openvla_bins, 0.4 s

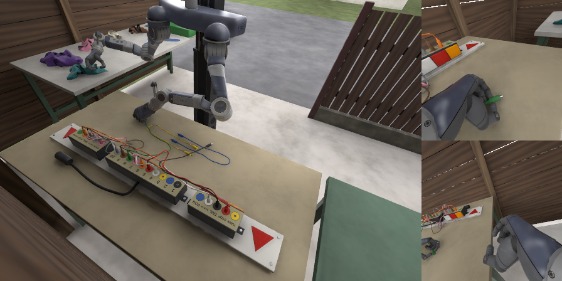R -681 -429 1190, 54 84 1, -71 46 -53, 11, tips 18 28 106, 18 65 108, 7 43 75, -10 41 66, -22 39 59. L -388 -134 1119, -26 35 90, 89 -27 36, 4, tips 18 -32 106, 18 -60 108, 6 -44 74, -10 -40 66, -21 -39 59. Base. Camera 1482, 6 -72 -70

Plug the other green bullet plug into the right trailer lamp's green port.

128 128 128 128 128 128 30 128 128 128 128 128 128 128 128 128 128 128 128 128 128 128 128 128 128 128 128 128 0 129 126 126 129 130 127 128 128 127 128 128 127 128 128 127 128 128 128
